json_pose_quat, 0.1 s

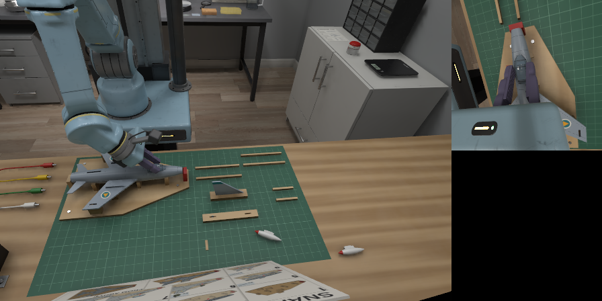R 385 115 71, 0 62 -79, 100 0 1, 20. Base. Camera 852 206 583, -70 14 -70, 14 99 6
{"arm": {"position": [0.385, 0.115, 0.071], "rotation": [0.228, -0.668, -0.670, -0.232], "gripper": 0.020}, "base": [0.000, 0.000, 0.000]}

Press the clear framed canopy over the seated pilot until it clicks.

{"arm": {"position": [0.385, 0.115, 0.072], "gripper": 0.030}}
